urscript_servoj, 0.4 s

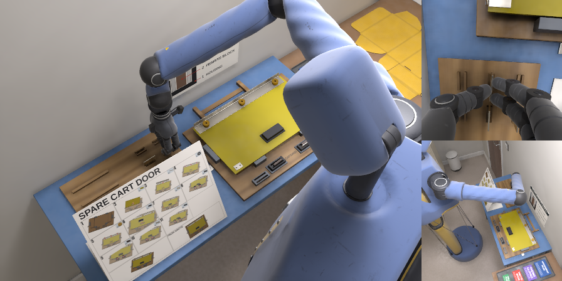R joints 82 41 -109 99 -67 -10 -19, 721 -249 40, 0 -1 -100, -97 24 0, 0, tips 0 -12 177, 15 10 178, -15 9 178. Torso joints 911. Base. Camera 17 407 1402, 36 -46 -81, -79 -62 1
servoj([1.4231, 0.7112, -1.9067, 1.7222, -1.1650, -0.1799, -0.3342])
rq_move(255)
set_thumb([0.000, -0.012, 0.177])
set_index([0.015, 0.010, 0.178])
set_middle([-0.015, 0.009, 0.178])
set_torso([0.911])
set_base([0.000, 0.000, 0.0000])

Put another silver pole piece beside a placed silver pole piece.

servoj([1.4413, 0.7182, -1.8947, 1.7404, -1.1893, -0.1686, -0.3216])
set_thumb([0.000, -0.006, 0.174])
set_index([0.015, 0.006, 0.176])
set_middle([-0.015, 0.004, 0.176])
set_base([0.000, 0.000, -0.0003])
